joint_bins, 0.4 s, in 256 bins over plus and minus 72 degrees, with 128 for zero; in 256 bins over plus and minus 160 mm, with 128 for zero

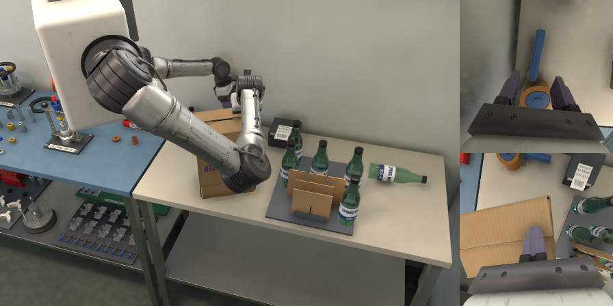R joints 40 15 -67 97 47 -72 -9, 445 73 1176, 10 46 -88, 97 -22 0, 0. L joints 17 26 -14 63 40 -66 -43, 517 383 994, 20 -17 -96, -63 -78 0, 56. Torso joints 715. Base. Camera -27 -1029 2039, 27 71 -66, 93 -37 -3

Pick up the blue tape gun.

131 128 129 133 130 123 131 0 128 128 128 127 128 129 128 151 107 128 128 128
